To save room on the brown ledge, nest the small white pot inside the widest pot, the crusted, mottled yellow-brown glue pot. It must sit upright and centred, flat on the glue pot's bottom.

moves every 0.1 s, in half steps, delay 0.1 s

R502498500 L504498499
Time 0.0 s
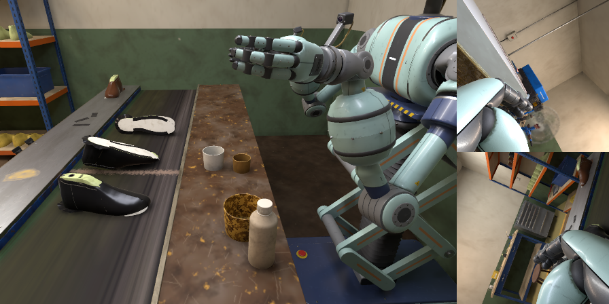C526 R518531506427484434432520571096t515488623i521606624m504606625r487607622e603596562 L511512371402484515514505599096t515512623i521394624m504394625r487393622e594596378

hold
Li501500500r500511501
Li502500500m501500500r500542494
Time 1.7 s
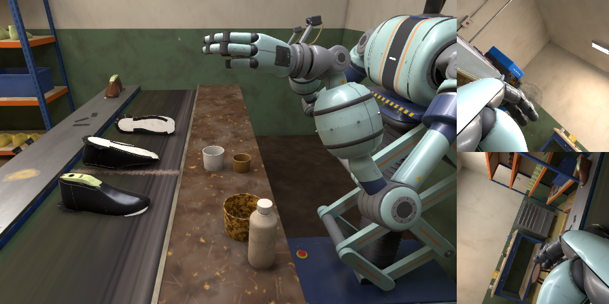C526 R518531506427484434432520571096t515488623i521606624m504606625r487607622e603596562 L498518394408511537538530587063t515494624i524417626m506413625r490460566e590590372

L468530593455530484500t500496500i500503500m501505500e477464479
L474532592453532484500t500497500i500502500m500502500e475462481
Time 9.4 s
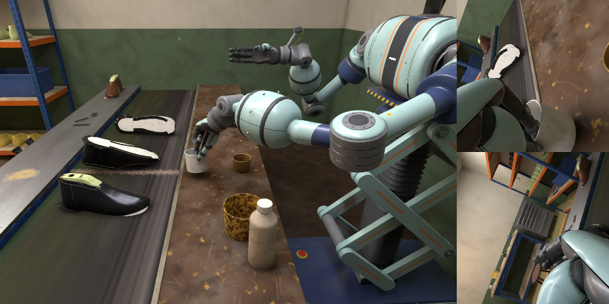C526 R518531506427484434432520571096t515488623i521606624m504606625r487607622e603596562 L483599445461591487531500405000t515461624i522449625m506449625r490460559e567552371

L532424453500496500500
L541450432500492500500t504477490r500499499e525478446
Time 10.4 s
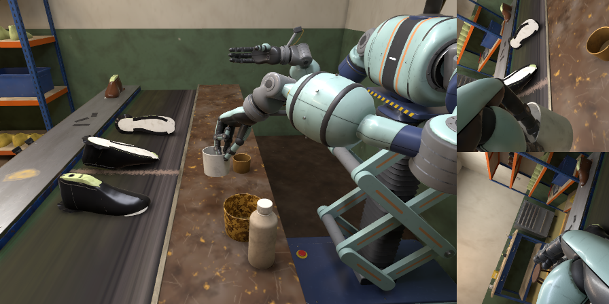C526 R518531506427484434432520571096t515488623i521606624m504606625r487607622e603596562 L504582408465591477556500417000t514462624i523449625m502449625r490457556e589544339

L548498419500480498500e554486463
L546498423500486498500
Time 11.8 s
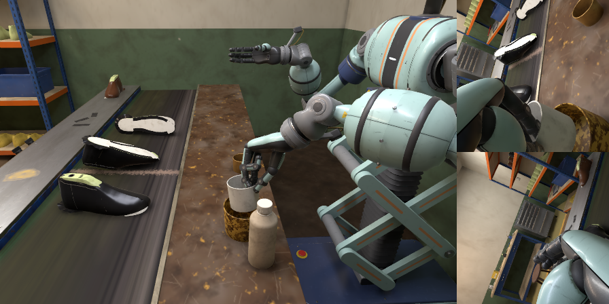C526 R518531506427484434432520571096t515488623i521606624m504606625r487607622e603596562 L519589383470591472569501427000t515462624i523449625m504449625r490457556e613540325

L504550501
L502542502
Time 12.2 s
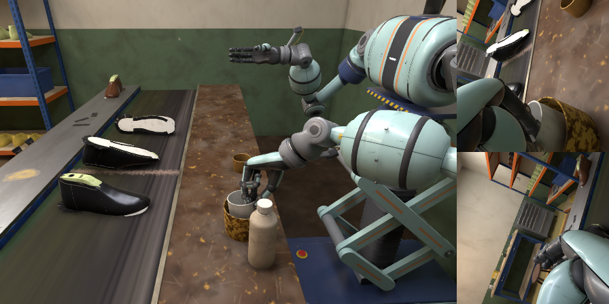C526 R518531506427484434432520571096t515488623i521606624m504606625r487607622e603596562 L519599383470591472569501427000t515462624i523449625m504449625r490457556e613544325

L502520500
L504512501
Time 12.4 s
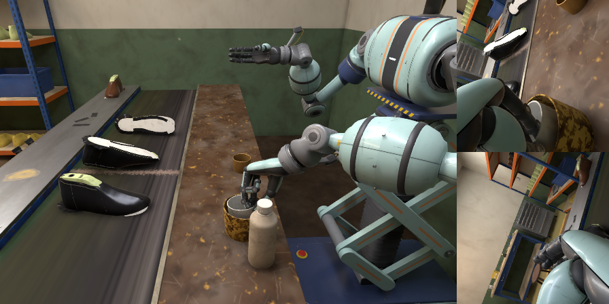C526 R518531506427484434432520571096t515488623i521606624m504606625r487607622e603596562 L519602383470591472569501427000t515462624i523449625m504449625r490457556e613545326

L504508501
Lt501474488
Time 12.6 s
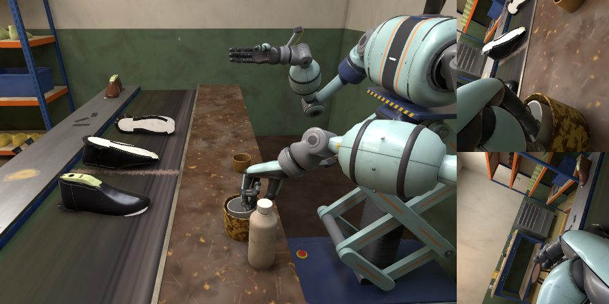C526 R518531506427484434432520571096t515488623i521606624m504606625r487607622e603596562 L519604383470591472569501427000t515462624i523449625m504449625r490457556e613546326

L502500500
hold
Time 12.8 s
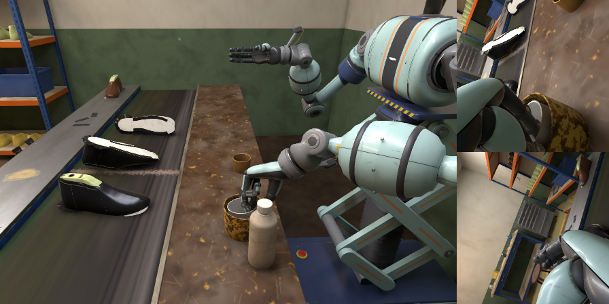C526 R518531506427484434432520571096t515488623i521606624m504606625r487607622e603596562 L519604383470591472569501427000t514462624i523449625m504449625r490457556e613546326

hold
Lt500499500i500496501m500497500
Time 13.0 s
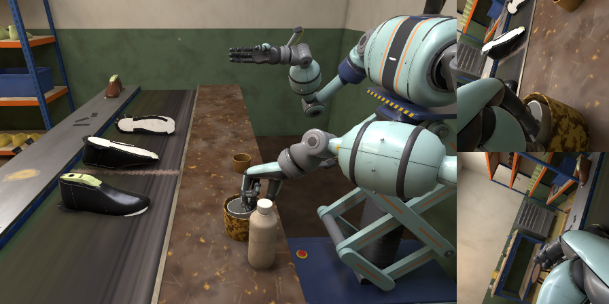C526 R518531506427484434432520571096t515488623i521606624m504606625r487607622e603596562 L519604383470591472569501427000t514462624i523449625m504449625r490457556e613546326

Lt500501500i500495501m500494500
Lt499500500i500495501m501494500
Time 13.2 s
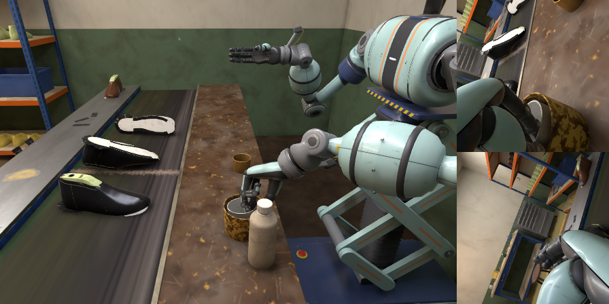C526 R518531506427484434432520571096t515488623i521606624m504606625r487607622e603596562 L519604383470591472569501427000t514462624i523447626m504447625r490457556e613546326

Lt500499500i500495501m501494500
Lt500499500i501495500m500494500
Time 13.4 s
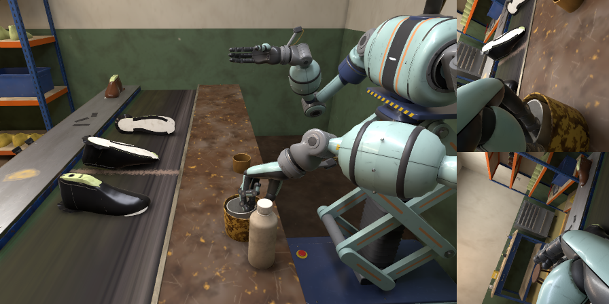C526 R518531506427484434432520571096t515488623i521606624m504606625r487607622e603596562 L519604383470591472569501427003t514462624i523444626m505443625r490457556e613546326

Li502495500m500497500
Li501498500
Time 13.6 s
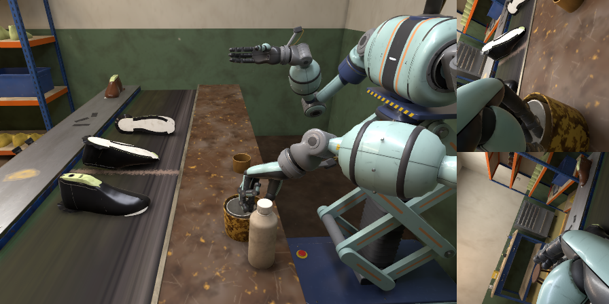C526 R518531506427484434432520571096t515488623i521606624m504606625r487607622e603596562 L519604383470591472569501427006t514462624i524441626m505439625r490457556e613546326

Lm500501501
Li500501500
Li500501499
hold
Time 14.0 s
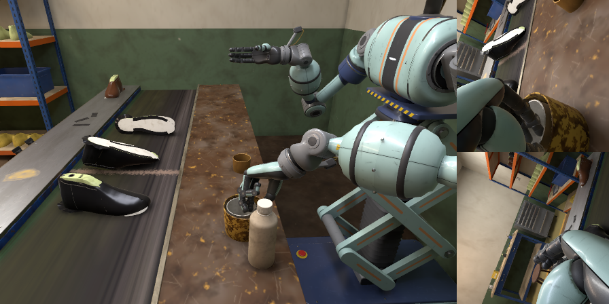C526 R518531506427484434432520571096t515488623i521606624m504606625r487607622e603596562 L519604383470591472569501427006t514462624i524440626m505440626r490457556e613546326

hold
L502492502
L502486502
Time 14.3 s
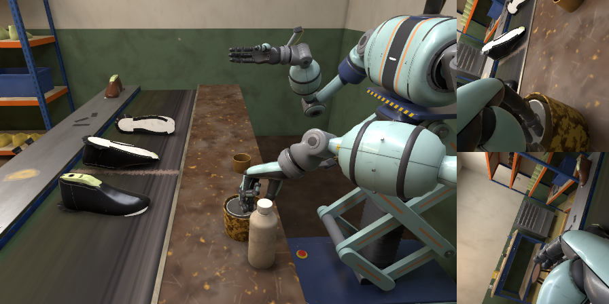C526 R518531506427484434432520571096t515488623i521606624m504606625r487607622e603596562 L519604383470591472569501427006t514462624i524440625m505440626r490457556e613546326

L502482502
L500482502i498498500m499499499
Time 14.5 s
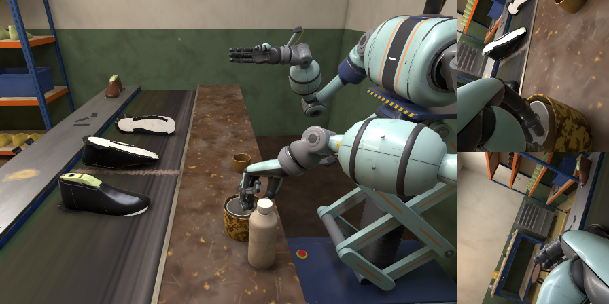C526 R518531506427484434432520571096t515488623i521606624m504606625r487607622e603596562 L519602383470591472569501427006t514461624i524440625m505440626r490457556e613546326

L493486509m499498499
L488490514i498497500m499497500
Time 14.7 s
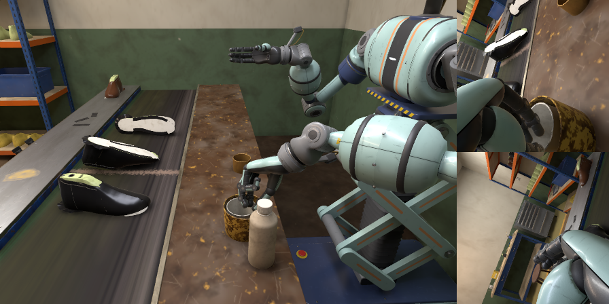C526 R518531506427484434432520571096t515488623i521606624m504606625r487607622e603596562 L518601384470591472569501427007t514461624i523439625m505439625r490457556e612545326

L491494511i498498500m500498500
L499496504
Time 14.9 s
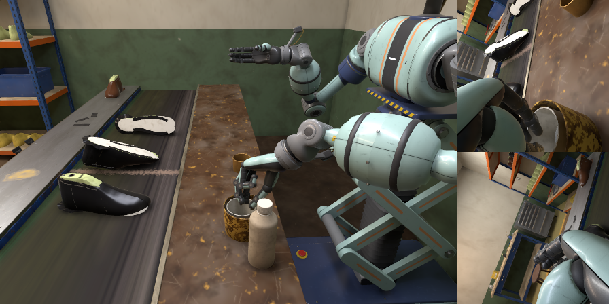C526 R518531506427484434432520571096t515488623i521606624m504606625r487607622e603596562 L517600385470591472569501427008t514461624i522437625m504437625r490457556e611546327

hold
hold
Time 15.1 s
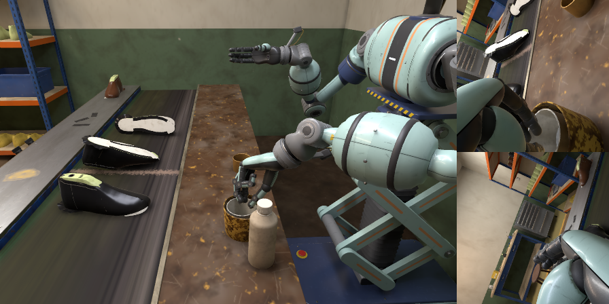C526 R518531506427484434432520571096t515488623i521606624m504606625r487607622e603596562 L517600385470591472569501427009t514461624i521437625m504437625r490457556e610546327

L499502504
L493506509
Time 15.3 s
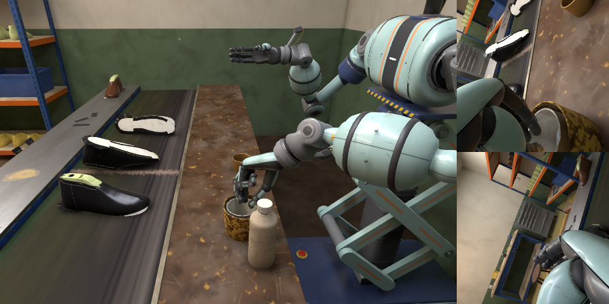C526 R518531506427484434432520571096t515488623i521606624m504606625r487607622e603596562 L517600385470591472569501427009t514461624i521437625m504437625r490457556e610546327

L493512509
L497514506
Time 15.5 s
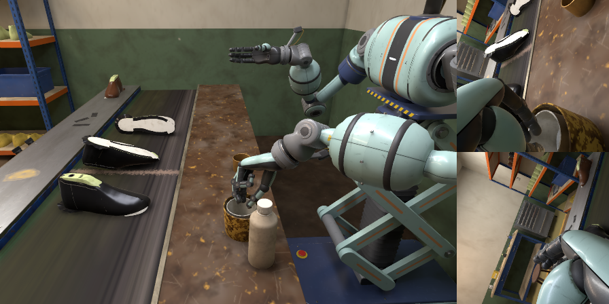C526 R518531506427484434432520571096t515488623i521606624m504606625r487607622e603596562 L515601386470591472569501427009t514461624i521437625m504437625r490457556e609547328

L501518504e478508513
L502520502
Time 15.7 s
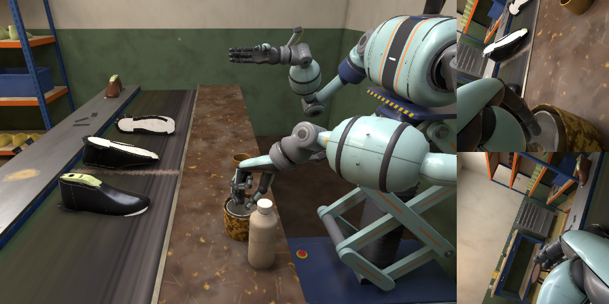C526 R518531506427484434432520571096t515488623i521606624m504606625r487607622e603596562 L515603387470591472569501427009t514461624i521437625m504437625r490457556e608548328

L507512495
L513506492
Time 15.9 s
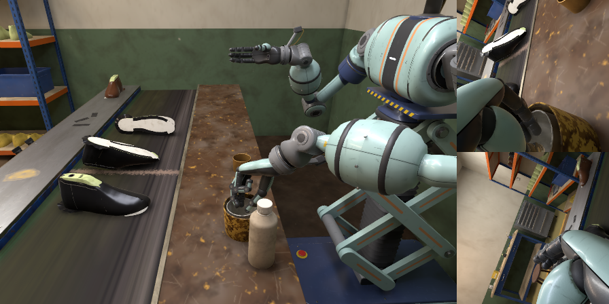C526 R518531506427484434432520571096t515488623i521606624m504606625r487607622e603596562 L515605387470591472569501427009t514461624i521437625m504437625r490457556e607548328

L513500492
L511500494
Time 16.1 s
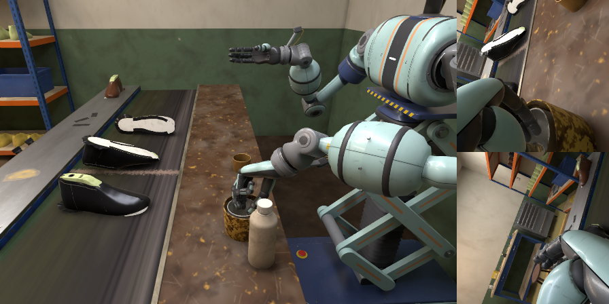C526 R518531506427484434432520571096t515488623i521606624m504606625r487607622e603596562 L516605386470591472569501427009t514461624i521437625m504437625r490457556e609547328

L509498495
hold
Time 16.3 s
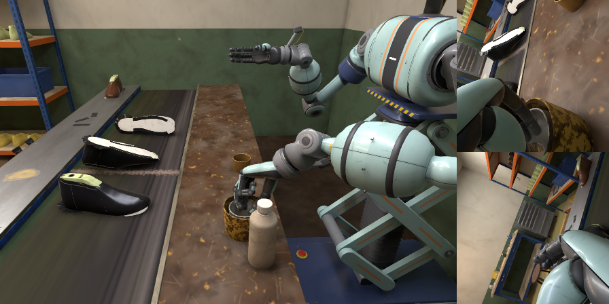C526 R518531506427484434432520571096t515488623i521606624m504606625r487607622e603596562 L517605385470591472569501427009t514461624i521437625m504437625r490457556e610547327

L502492502
L499484504
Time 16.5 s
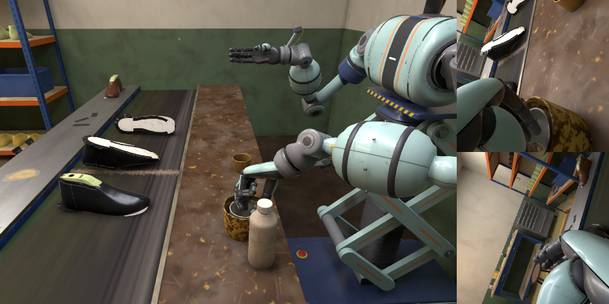C526 R518531506427484434432520571096t515488623i521606624m504606625r487607622e603596562 L517605385470591472569501427009t514461624i521437625m504437625r490457556e610547327

L497474504
L498470502
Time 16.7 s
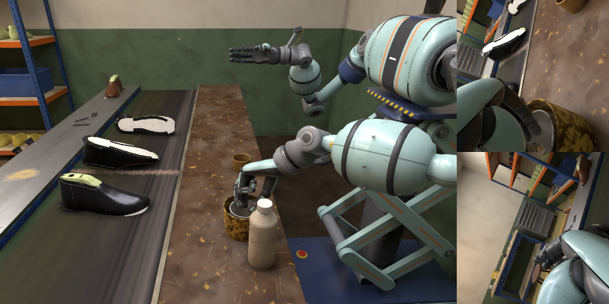C526 R518531506427484434432520571096t515488623i521606624m504606625r487607622e603596562 L517603386470591472569501427009t514461624i521437625m504437625r490457556e610547327

L500478502
hold
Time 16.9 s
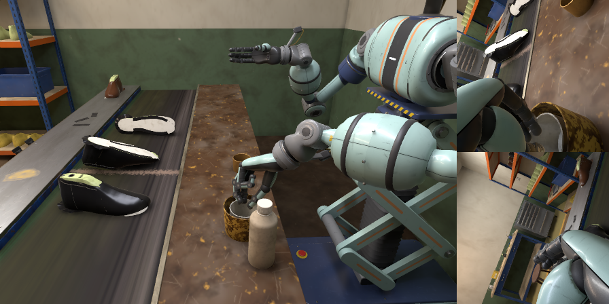C526 R518531506427484434432520571096t515488623i521606624m504606625r487607622e603596562 L516600386470591472569501427009t514461624i521437625m504437625r490457556e609546327

hold
hold
L504472499t501509501i503499500m502499500r500503510
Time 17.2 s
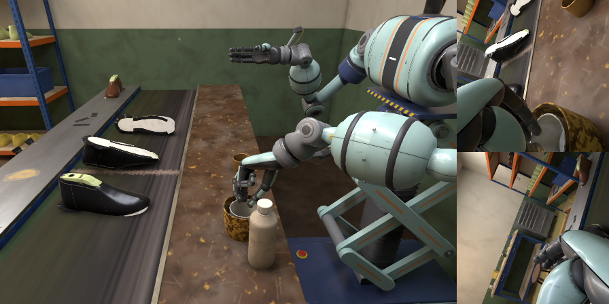C526 R518531506427484434432520571096t515488623i521606624m504606625r487607622e603596562 L516600386470591472569501427009t514461624i521437625m504437625r490457556e609545327

L508444501t501513501i503496500m502496500
L514430502t501514500i502493500m502492500
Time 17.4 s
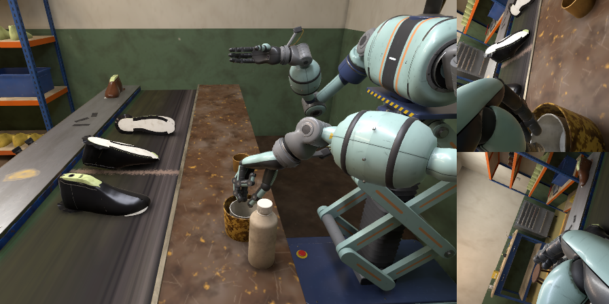C526 R518531506427484434432520571096t515488623i521606624m504606625r487607622e603596562 L516598386470591472569501427011t514463624i522436625m505437625r490458558e609545327

L519430504t500513500i501490500m500490500
L527430505t500512500i500489500m500489500
